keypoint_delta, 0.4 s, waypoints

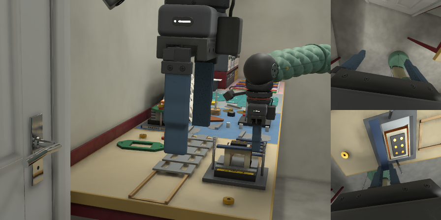R 261 310 1117, 3 100 0, 28 0 96, 18. L 30 102 431, 0 100 0, 27 0 96, 110. Base. Camera 422, 1 19 98, 100 -4 0

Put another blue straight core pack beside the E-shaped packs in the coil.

R499530496505500517495500482 L501499501500501501500500501 B500501500
